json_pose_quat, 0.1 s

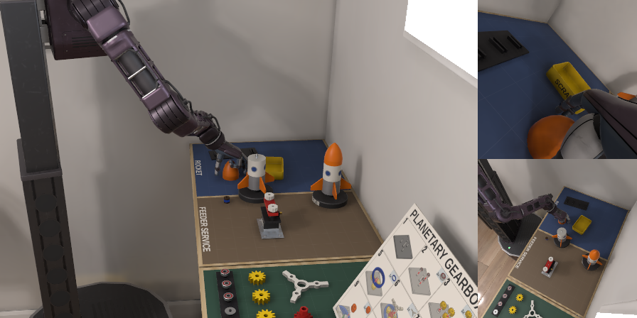R 451 -96 21, 0 0 -100, 99 -11 0, 77, tips 13 -5 104, 20 84 105, 5 84 105, -8 34 55, -18 33 50. Base. Camera -129 -1662 873, 32 84 -44, 93 -36 1
{"arm": {"position": [0.451, -0.096, 0.021], "rotation": [0.001, 0.745, 0.667, 0.001], "gripper": 0.077, "thumb": [0.013, -0.005, 0.104], "index": [0.020, 0.084, 0.105], "middle": [0.005, 0.084, 0.105], "ring": [-0.008, 0.034, 0.055], "little": [-0.018, 0.033, 0.050]}, "base": [0.000, 0.000, 0.000]}

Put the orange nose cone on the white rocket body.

{"arm": {"position": [0.451, -0.095, 0.021], "gripper": 0.066, "thumb": [0.013, 0.000, 0.104], "index": [0.020, 0.079, 0.105], "middle": [0.005, 0.079, 0.105]}}
